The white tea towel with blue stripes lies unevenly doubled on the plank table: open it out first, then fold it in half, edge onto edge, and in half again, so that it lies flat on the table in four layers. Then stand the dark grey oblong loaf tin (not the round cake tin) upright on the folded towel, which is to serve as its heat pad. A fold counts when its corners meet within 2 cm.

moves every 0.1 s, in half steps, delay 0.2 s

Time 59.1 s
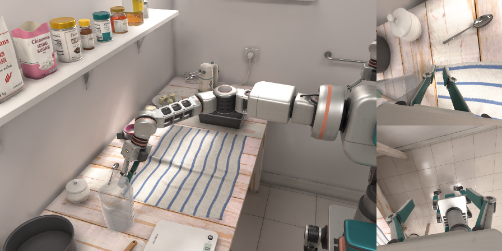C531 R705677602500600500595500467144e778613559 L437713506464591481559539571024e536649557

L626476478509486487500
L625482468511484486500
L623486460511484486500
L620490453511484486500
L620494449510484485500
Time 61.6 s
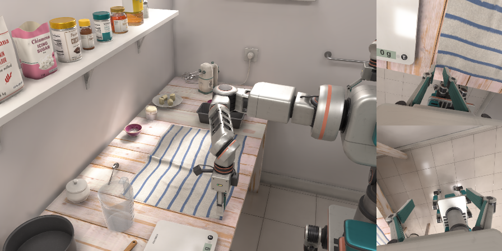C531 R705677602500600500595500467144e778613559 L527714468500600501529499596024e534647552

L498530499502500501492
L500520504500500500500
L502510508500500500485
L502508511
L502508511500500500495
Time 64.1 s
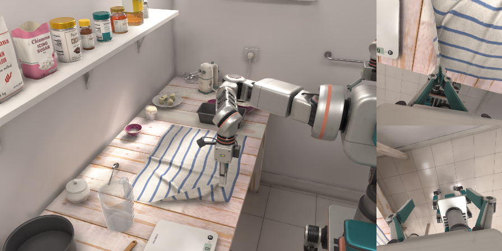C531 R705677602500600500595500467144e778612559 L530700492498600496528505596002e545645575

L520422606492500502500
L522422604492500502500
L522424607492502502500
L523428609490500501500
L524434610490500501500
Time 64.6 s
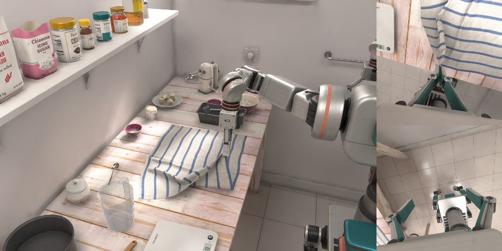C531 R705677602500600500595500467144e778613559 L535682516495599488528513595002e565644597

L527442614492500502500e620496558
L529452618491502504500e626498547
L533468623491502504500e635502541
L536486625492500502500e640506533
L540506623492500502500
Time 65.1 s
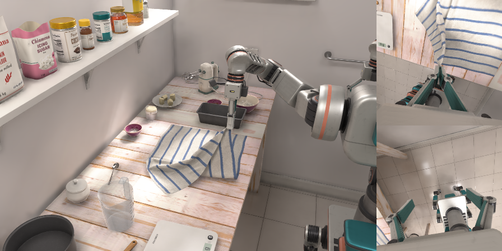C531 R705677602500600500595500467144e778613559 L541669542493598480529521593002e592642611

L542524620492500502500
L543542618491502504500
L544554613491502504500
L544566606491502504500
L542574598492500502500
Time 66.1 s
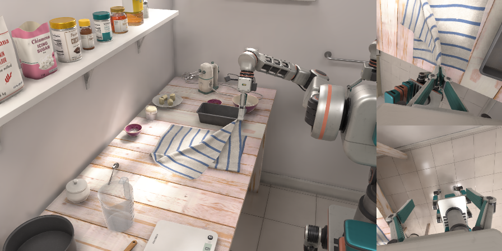C531 R705677602500600500595500467144e778613559 L559691591488593464528538588002e646656612

L533606549491500504500
L526592538492500505500
L522570526493502503500
L511542512
hold
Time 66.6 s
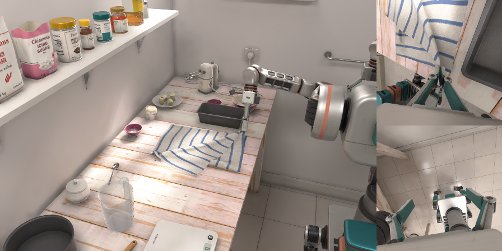C531 R705677602500600500595500467144e778613559 L567714602485589457527546585002e655668607

L501504503500500500500
hold
hold
hold
hold
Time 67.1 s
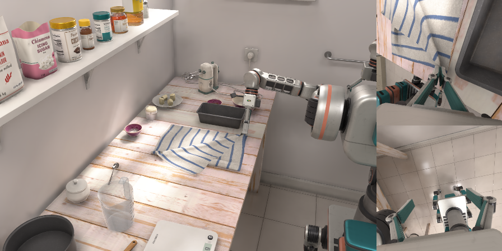C531 R705677602500600500595500467144e778613559 L568717603485588455527547584002e657671606

L505508503
L510514506
L510514506
L505506503500500500517
hold
hold
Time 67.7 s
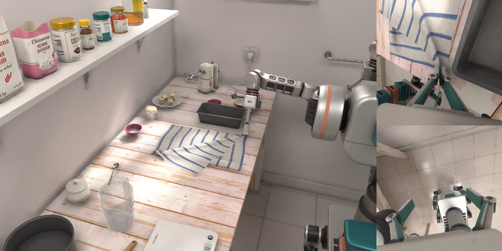C531 R705677602500600500595500467144e778613559 L569719604485588455527547584002e658671605

hold
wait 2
L501498503
L502480511
L506462520
L507448526
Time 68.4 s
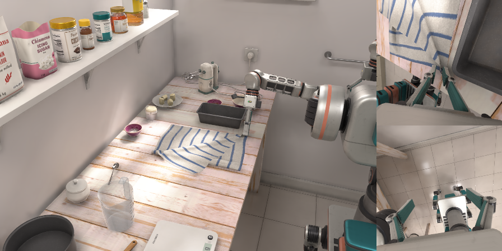C531 R705677602500600500595500467144e778613559 L569719604485588455527547584019e658671605

L508448524
L505464518
hold
hold
hold
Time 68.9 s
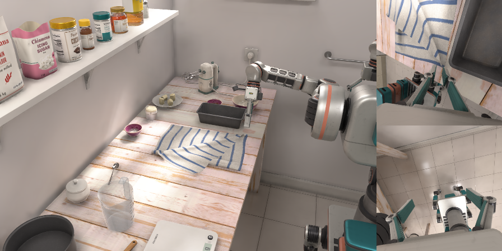C531 R705677602500600500595500467144e778613559 L570710609485588456527547584019e658664607

L485490483
L466480464503498499500
L442478439508492498500
L428484423513488499500
L420490409515486498500
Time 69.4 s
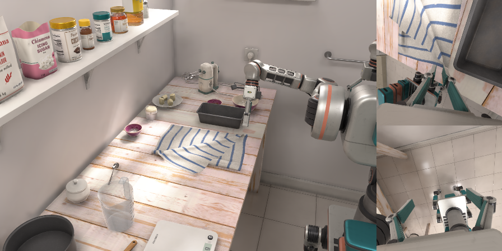C531 R705677602500600500595500467144e778613559 L567707606485589456527546585019e656664607

L418494405517486499503
L418496405517486499500
L418498405517486499504e392508517
L419500403515486498500
L418500402514484500500
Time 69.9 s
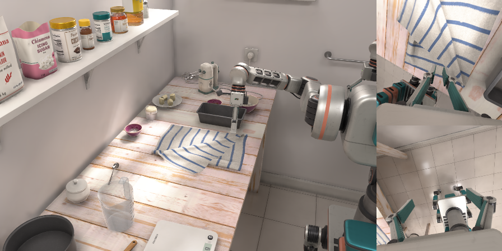C531 R705677602500600500595500467144e778613559 L549705586491594467518534592023e639664613

L418502402516484501500
L419504403516486501503
L419506403517486499500
L419506403517486499500
L419508403517486499500e359482460
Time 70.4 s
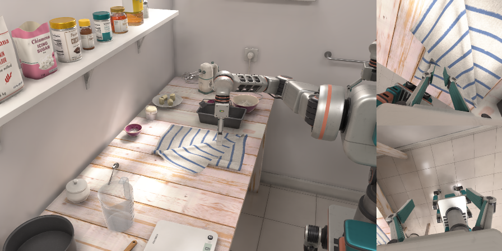C531 R705677602500600500595500467144e778613559 L531706564496598479507522597026e610663614

L421510405516486501500
L424514407514484500500
L429518414514484500503
L443522430516486501500
L460524448516486501500
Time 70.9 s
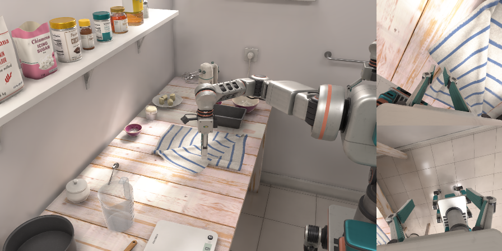C531 R705677602500600500595500467144e778613559 L513708542499600491496509600026e578657604

L478518472
hold
L497502498
hold
L500500500500500500500
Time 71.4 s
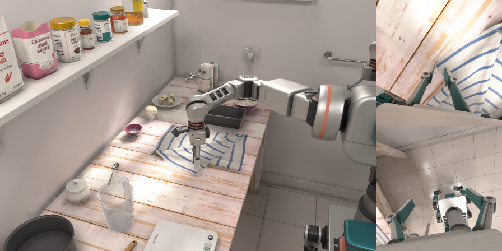C531 R705677602500600500595500467144e778613559 L506712533500600500488500599029e563654595

L500500500
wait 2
L499516494502500501500
L496532491504500500500
L498542489
L497542493504500500500
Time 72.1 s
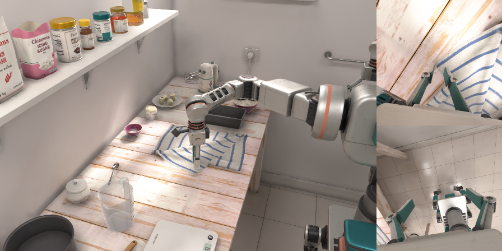C531 R705677602500600500595500467144e778613559 L506713533500600500488500599029e563654595

L498536496
L498530499502500501489
L498520503
L499510509500500500480
L499508513
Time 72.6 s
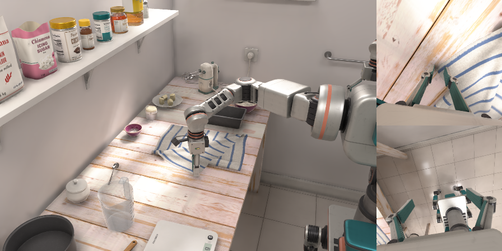C531 R705677602500600500595500467144e778613559 L505721532500600503488497599029e561656593

L499506513500500500495
L499506513
L500506512
hold
L500502507
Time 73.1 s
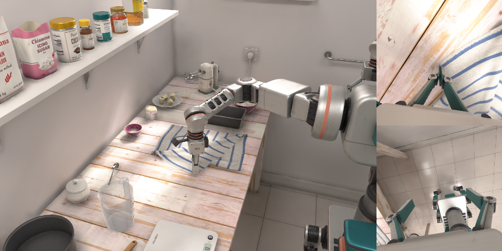C531 R705677602500600500595500467144e778613559 L505722533499600503488497599002e562656594

L500486504e500502500
L501470503
L500470500
hold
hold
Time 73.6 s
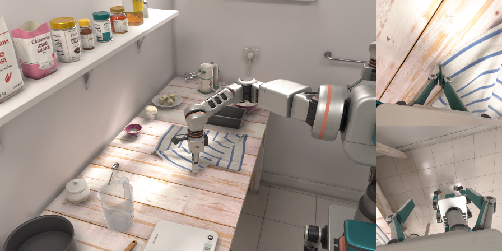C531 R705677602500600500595500467144e778613559 L505720535499600503488497599002e563656594

L500500500
hold
L500496504
L494478520500498500500
L488456542502496501500
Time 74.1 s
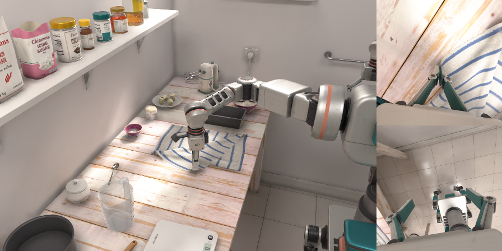C531 R705677602500600500595500467144e778613559 L505718535499600503488497599002e563655594

L481434566502494501500
L476420582503492502500
L473414594502490504500
L472414596502490504500
L473412599502490504500
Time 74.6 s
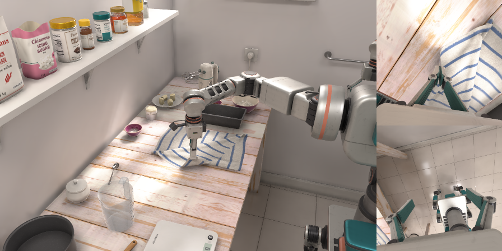C531 R705677602500600500595500467144e778613559 L502708545498600504485496599002e566649598

L472412596503490502500
L473414599505490503500
L470420602505490503500
L469430608505490503500
L468444613504490505500
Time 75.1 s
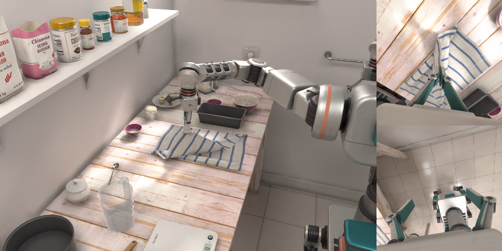C531 R705677602500600500595500467144e778613559 L495688567496600505477494597002e573636601

L467468619504490505500
L466494623504490505500e500496500
L465524622503488502500e494518498
L466550616503488502500
L467572607504490505500
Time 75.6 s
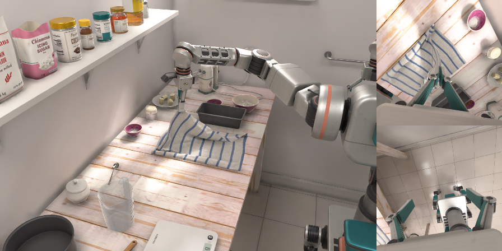C531 R705677602500600500595500467144e778613559 L488677592493599507470491595002e575628601

L470586599506490506500
L473600587506490506500
L478608576505490503500
L481614564505490503500
L484612551504490505500
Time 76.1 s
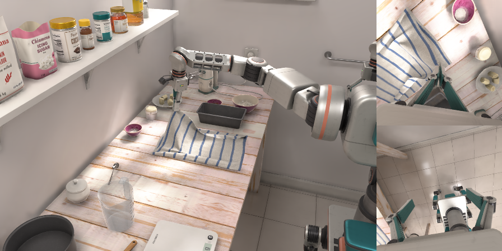C531 R705677602500600500595500467144e778613559 L481692616490599508462489592002e571637600

L488598537504490505500
L492578523504490505500
L495546511
L497522505
hold
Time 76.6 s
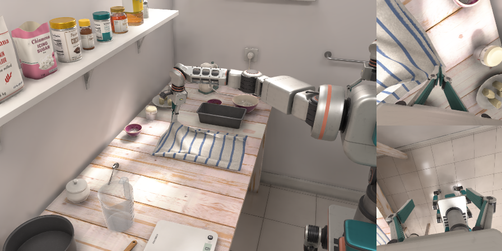C531 R705677602500600500595500467144e778613559 L478715628487599509456486588002e569651599

hold
hold
hold
hold
hold
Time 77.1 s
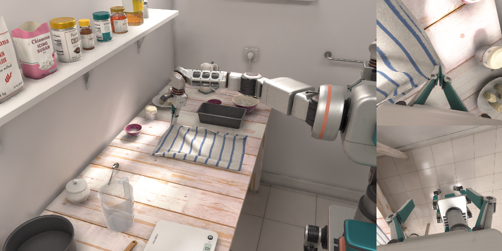C531 R705677602500600500595500467144e778613559 L478718628486598510455485588002e569652599

hold
hold
hold
hold
hold
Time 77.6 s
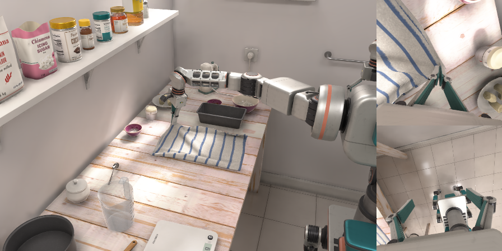C531 R705677602500600500595500467144e778613559 L478717628486598510455485588002e569652599

hold
hold
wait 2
L497510505
L492518512
L494518510
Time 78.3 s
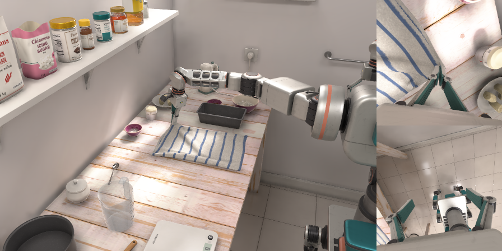C531 R705677602500600500595500467144e778613559 L478718628486598510455485588002e569652599

L496510507500500500518
L501502503
hold
hold
L499500502
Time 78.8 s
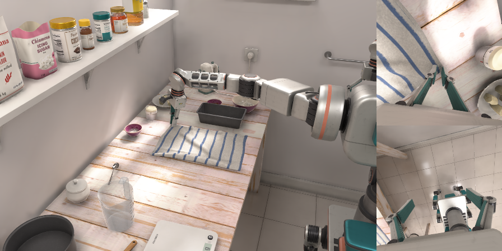C531 R705677602500600500595500467144e778613559 L477720630486598510455485588020e567654597

L494500513
L488498523
L482498531
L482494531
L487476520
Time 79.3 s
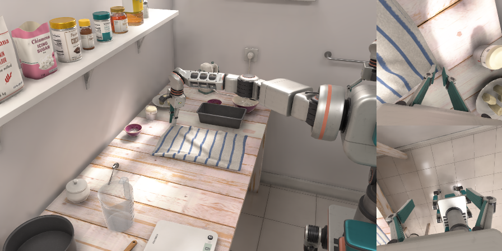C531 R705677602500600500595500467144e778613559 L476720633486599510455485588020e564653596

L497454505
L506442490
L512442481
L511462483
hold
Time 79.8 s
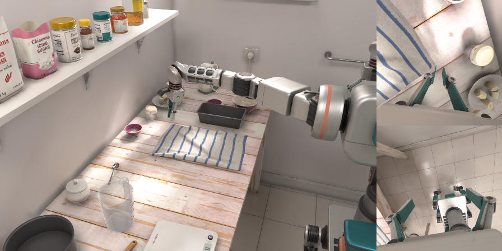C531 R705677602500600500595500467144e778613559 L475712635486598510455485588020e559649592

hold
L500500500
hold
hold
hold
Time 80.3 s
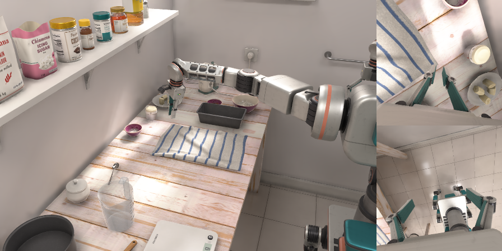C531 R705677602500600500595500467144e778613559 L476709633486598510455485588020e563647595

L494494472501492498500
L486486444499486497500
L477484409499476494500
L473486390498468492503
L469492378498462492500
L468494375496460491504
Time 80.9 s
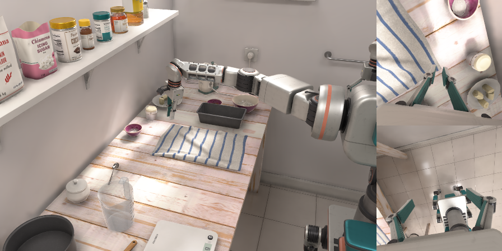C531 R705677602500600500595500467144e778613559 L474707625486599509448485584020e563646595

L466496374496460491500
L466500374496460491500
L465504376498460492500
L465506376498460492504
L466510379498460492500
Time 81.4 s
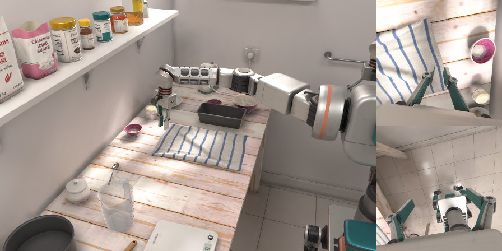C531 R705677602500600500595500467144e778613559 L466705597491600504424491565026e556643588

L469516385496462491500
L475522408496462491500
L480526435497464493500
L489518465498474496500
L495510485
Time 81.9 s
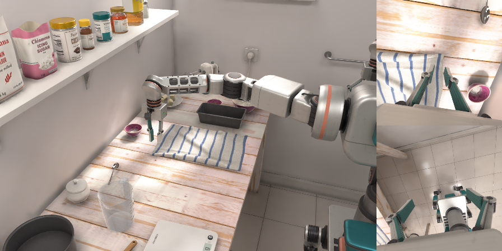C531 R705677602500600500595500467144e778613559 L459708571498600501408498539030e545644574

hold
hold
L500500500500500500500
L499502502
L496518502500498496500
L492536505498496492500
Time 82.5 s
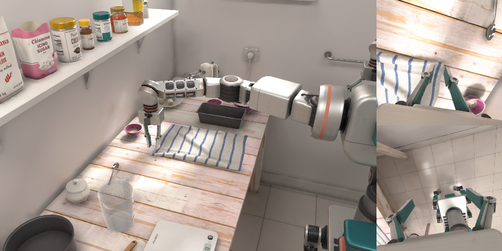C531 R705677602500600500595500467144e778613559 L458711566500600500404500528030e542645570

L492548502498494489500
L493548503496496491500
L494538501499496494500
L494528501501498498490e479520437
L502520501501500498500e493508481
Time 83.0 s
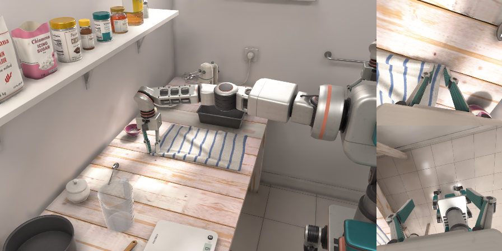C531 R705677602500600500595500467144e778613559 L457719567507600498403507525030e536648558

L507512500500500500480
L513510499
L513506499500500500494
L512506496500500500495
L512506496
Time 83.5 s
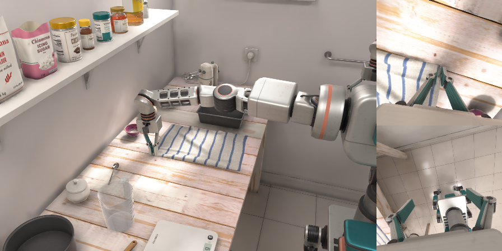C531 R705677602500600500595500467144e778613559 L457722567507600498403507524007e536649556

hold
hold
L501492498
L500474500
L502468501
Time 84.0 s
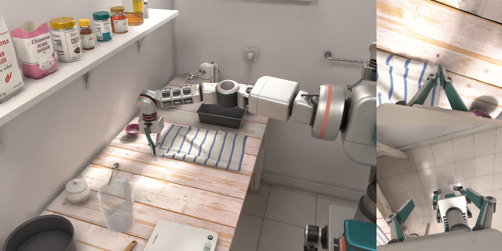C531 R705677602500600500595500467144e778613559 L459722566507600498403507524006e538647563

L502476501
hold
hold
hold
L510470495
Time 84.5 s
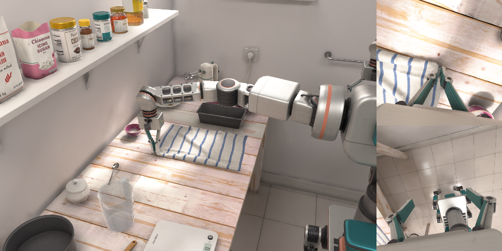C531 R705677602500600500595500467144e778613559 L459718566507600498403507524006e539646564

L521440490
L537408483
L553392477501502503500
L566388471501502503490
L580390468
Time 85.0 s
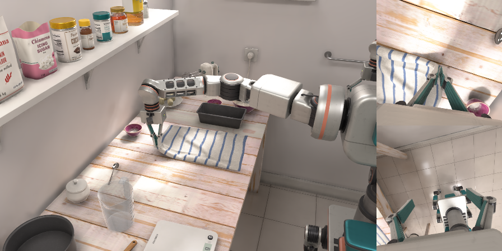C531 R705677602500600500595500467144e778613559 L464707564506600498403507524005e542642570

L590400467
L601410467
L611424471498502499500
L619436477
L628452482498502499500
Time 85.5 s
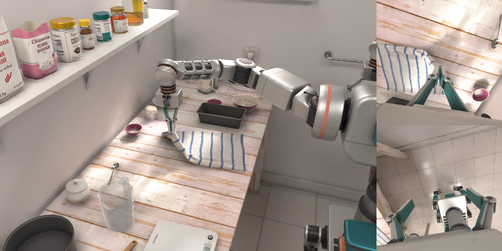C531 R705677602500600500595500467144e778613559 L482684557504600499403504525002e556632587

L625468490
L591484494499500497500
L546494499
L513500499
hold
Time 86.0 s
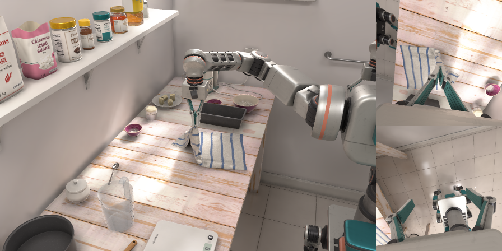C531 R705677602500600500595500467144e777613559 L507675554502600499404503526002e573629600

hold
hold
hold
hold
hold
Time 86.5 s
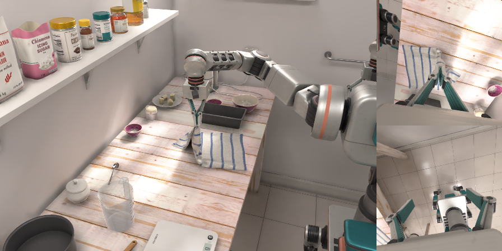C531 R705677602500600500595500467144e778613559 L507675554504600499404504526002e574628600

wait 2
L531502496499498497500
L564508493500496496500e531516522
L595520489499494494500
L608534486498492492500
L608552483498492492500
L604564478499492490500
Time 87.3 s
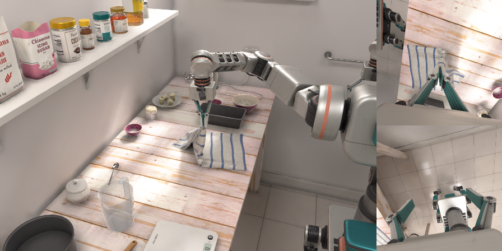C531 R705677602500600500595500467144e778613559 L516676553505600499403505524002e579631604

L595576473498492489500
L587586468496492491500e526566514
L576594463498494492500e517572511
L567596458498494492500e508572505
L558596457498492492500e501564498
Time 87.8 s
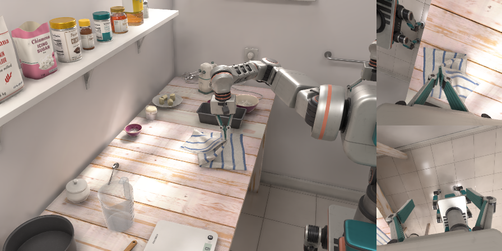C531 R705677602500600500595500467144e778613559 L539691548511599498402511518002e589642610

L547594459498492492500
L533582467497492493500
L521564475497494493500
L511538486498496496500
hold
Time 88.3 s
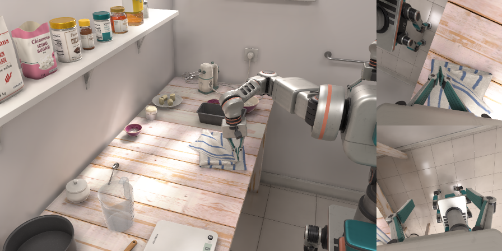C531 R705677602500600500595500467144e778613559 L551712540517598498402517513002e589656609

L501504498
hold
hold
L507508500
L513516499
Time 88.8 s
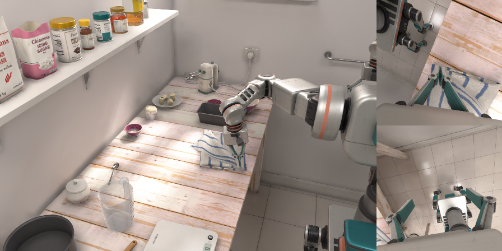C531 R705677602500600500595500467144e778613559 L553717538519598498402519511002e588658609

L513514499
L507508500500500500517
L503502499
hold
hold
